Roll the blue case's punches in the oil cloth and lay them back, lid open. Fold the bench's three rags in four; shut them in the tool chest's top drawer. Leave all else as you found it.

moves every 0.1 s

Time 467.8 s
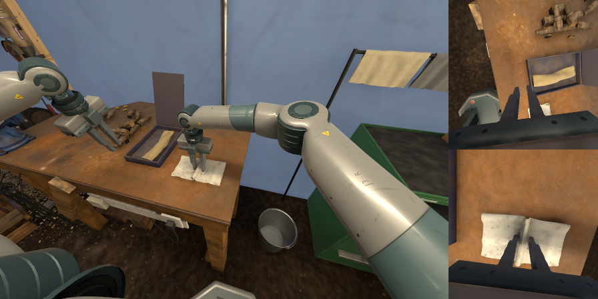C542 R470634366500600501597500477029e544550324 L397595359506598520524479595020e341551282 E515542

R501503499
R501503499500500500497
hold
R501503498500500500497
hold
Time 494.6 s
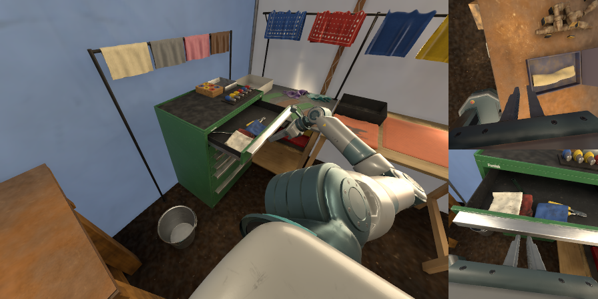C542 R563633420449577539561500579018e623598315 L339595186483598513423479560020e387551104 E448542

R495499504
R493500506501501501500
R491500507e495503507
R488500510e494503510
R485500512e493502513
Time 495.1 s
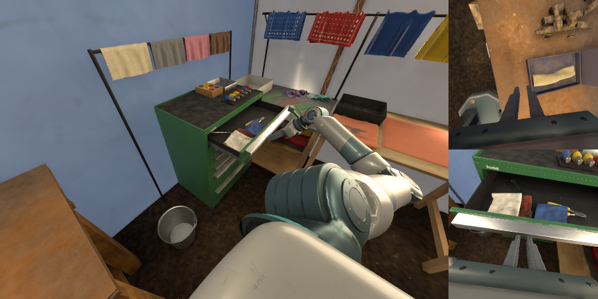C542 R561633422449577539561500579018e622598317 L339595186483598513423479560020e387551105 E448542

R483500513
R481499515
R480499515
R480499516
R480499516e492497519
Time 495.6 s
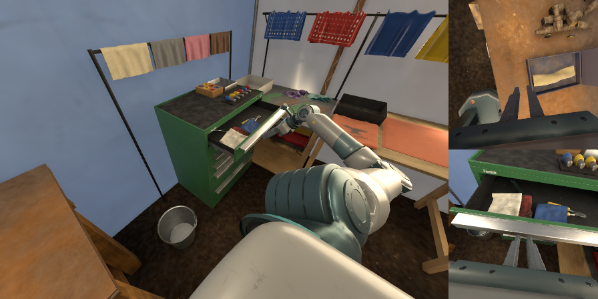C542 R553634427449576539561500579018e619597324 L339595186483598513423479560020e387551104 E448542

R480499516e491497520
R480499516e491497520
R480499516e491495520
R480499516e491495519
R480499515e491494519
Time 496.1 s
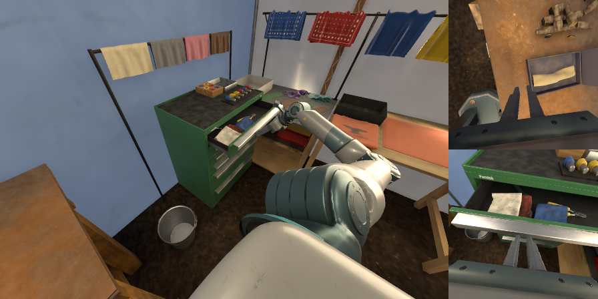C542 R546633434449577539561500579018e616595331 L339595186483598513422479560020e387551104 E448542

R480499515e491493519
R480499515e491493519
R480499515e490492520
R480499515e490492519
R480499515e490492519
